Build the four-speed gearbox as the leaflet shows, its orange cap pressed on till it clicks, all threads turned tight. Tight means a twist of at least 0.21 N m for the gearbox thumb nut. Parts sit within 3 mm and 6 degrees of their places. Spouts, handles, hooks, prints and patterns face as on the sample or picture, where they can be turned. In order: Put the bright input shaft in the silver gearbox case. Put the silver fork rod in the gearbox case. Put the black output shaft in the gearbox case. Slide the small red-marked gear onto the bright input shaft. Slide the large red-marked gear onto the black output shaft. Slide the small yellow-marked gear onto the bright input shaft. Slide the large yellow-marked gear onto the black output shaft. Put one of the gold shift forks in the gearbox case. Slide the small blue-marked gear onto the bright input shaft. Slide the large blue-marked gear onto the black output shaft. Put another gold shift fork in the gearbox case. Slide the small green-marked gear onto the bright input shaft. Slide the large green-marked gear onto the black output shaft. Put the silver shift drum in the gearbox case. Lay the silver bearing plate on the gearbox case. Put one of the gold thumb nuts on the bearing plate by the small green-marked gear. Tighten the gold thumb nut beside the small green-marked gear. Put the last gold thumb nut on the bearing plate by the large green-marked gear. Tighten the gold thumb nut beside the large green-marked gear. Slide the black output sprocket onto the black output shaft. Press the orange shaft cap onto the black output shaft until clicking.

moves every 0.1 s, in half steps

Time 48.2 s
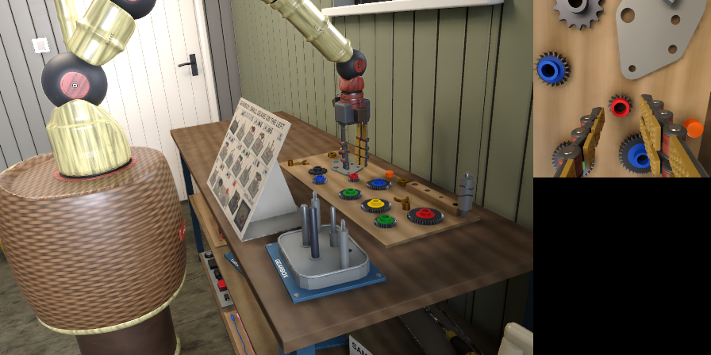C521 R556606540500600500591500542040e480469510

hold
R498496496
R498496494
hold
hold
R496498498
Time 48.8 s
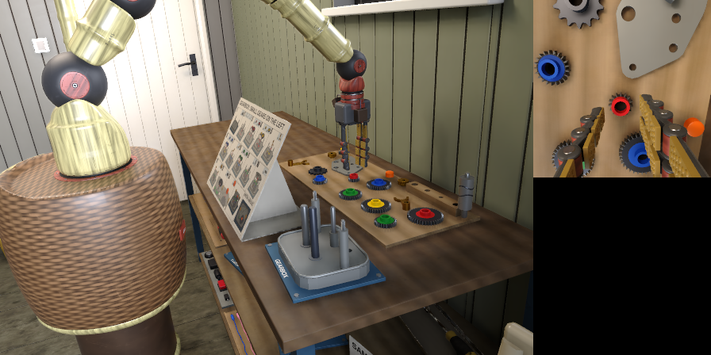C521 R556606540500600500591500542040e481468510

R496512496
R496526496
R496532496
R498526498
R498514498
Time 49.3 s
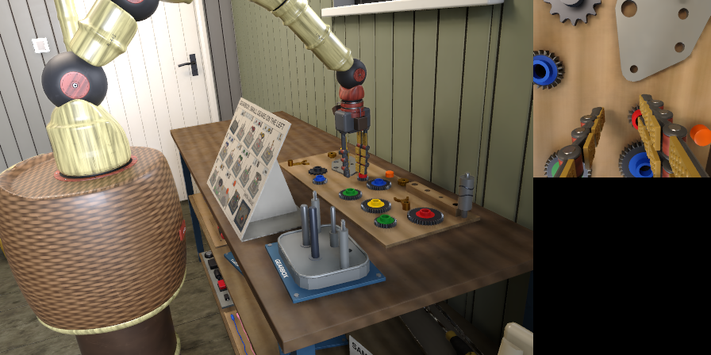C521 R556612540500600500591500542040e482472511

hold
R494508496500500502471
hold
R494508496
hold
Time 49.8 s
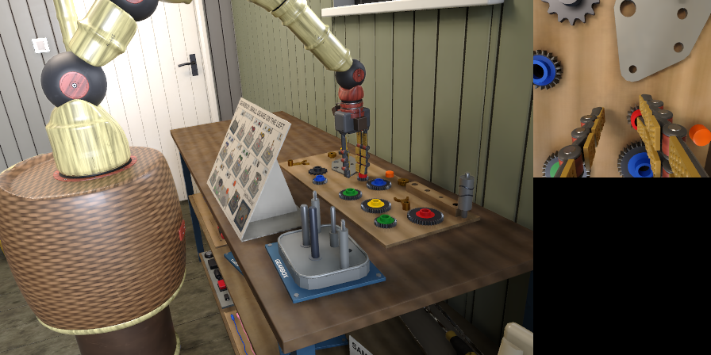C521 R557612540501600500591499542038e482472511

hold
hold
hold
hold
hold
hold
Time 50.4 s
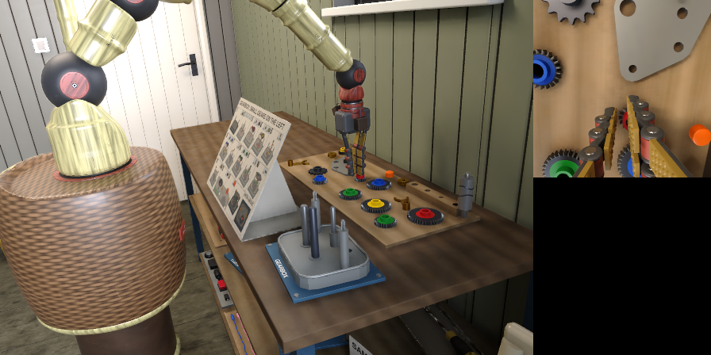C521 R557612540501600500591499542012e482472511

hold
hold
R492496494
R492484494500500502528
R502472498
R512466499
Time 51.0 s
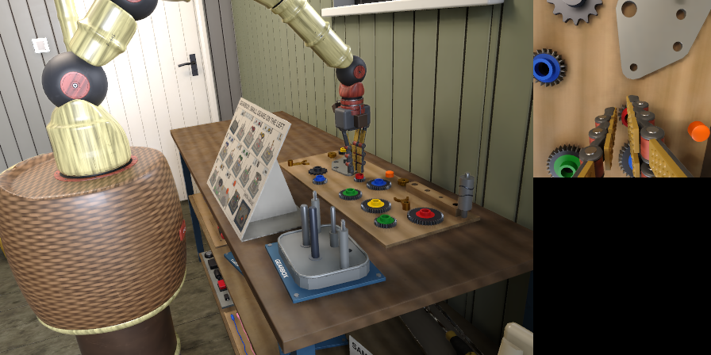C521 R557609540500600500591500542011e481471510

R518474497
R520484497
R512492497
hold
hold
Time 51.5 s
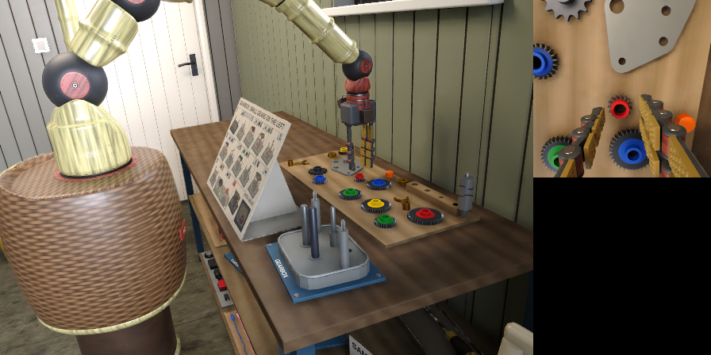C521 R560607539500600500591500542040e482471510

hold
R498496498
hold
hold
R498510494
R496524490
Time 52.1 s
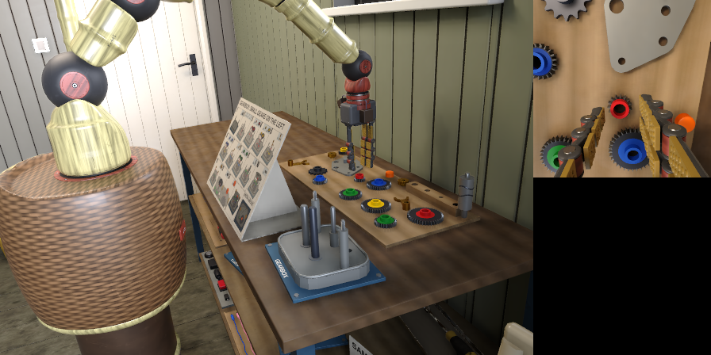C521 R560607539500600500591500542040e483471510

R496532492
R498526496
R498514498
hold
hold
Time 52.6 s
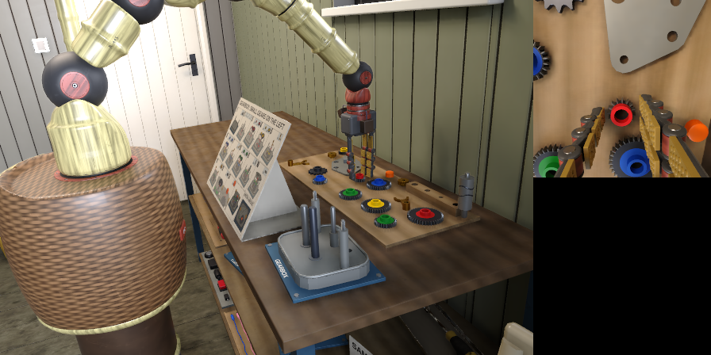C521 R560614538500600500591500542040e484475510

R496496498500500500472
hold
hold
hold
hold
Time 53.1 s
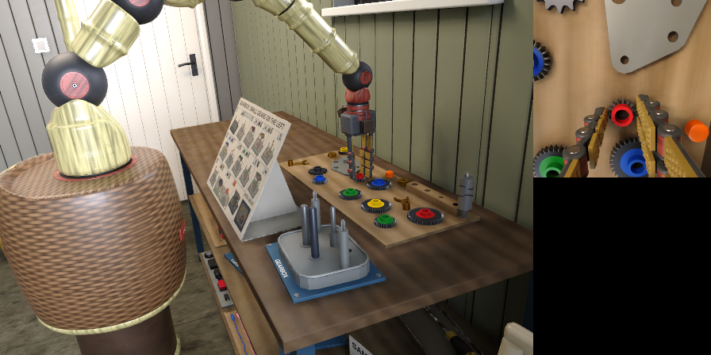C521 R560614538500600500591500542029e484475510

hold
hold
hold
hold
hold
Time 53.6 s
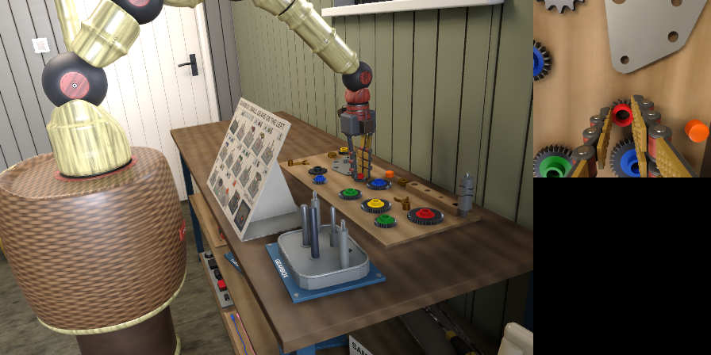C521 R560614538500600500591500542021e484475510

hold
hold
R498474496
R496450492
R493424478500498500500
R484414459
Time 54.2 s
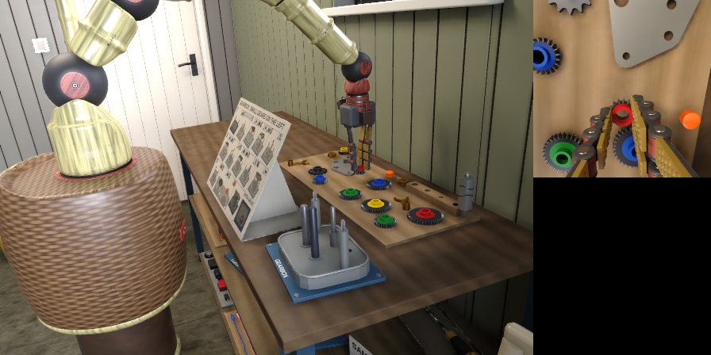C521 R559605537500600500591500542021e481468508

R477420435500496502500
R470440413
R465458402500498502500
R465468396498498500500
R463474394498496500500
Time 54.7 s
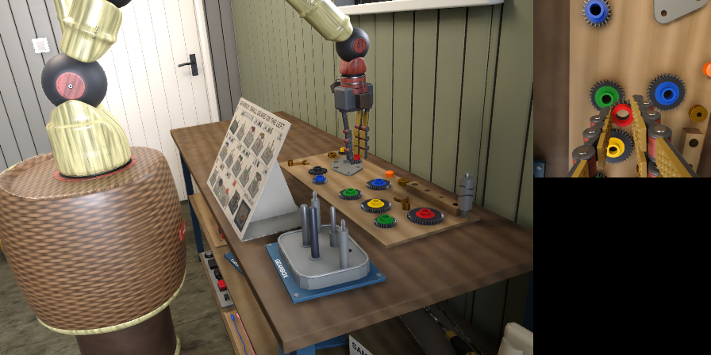C521 R552590514500600500589500545021e473453495

R463474396
R463474396498498502500
R463474394498498502500
R463474394498496502500
R463474394
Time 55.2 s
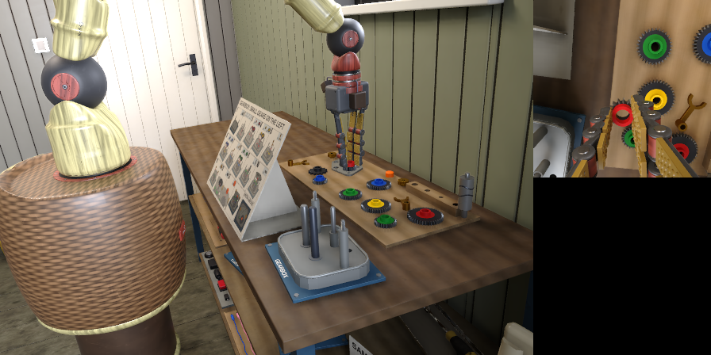C521 R542584486500600500588500547021e464443481

R461474396498498500500
R457474398498498500500
R447474402498496502500
R437474409
R426474418498498500500
